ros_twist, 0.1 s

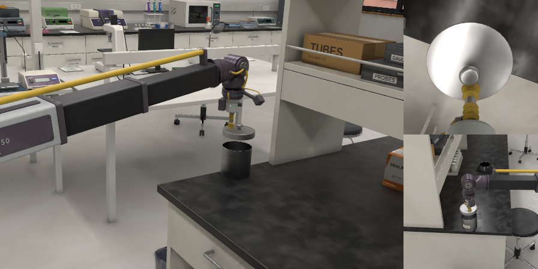R 577 765 949, 0 0 -100, -18 -98 0, 0. Camera 761 -694 1403, -18 93 -31, 98 20 5

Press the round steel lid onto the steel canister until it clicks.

twist: {linear: {x: -0.005, y: 0.001, z: -0.042}, angular: {x: 0.00, y: 0.00, z: 0.00}}
gripper: {position: 0.000}
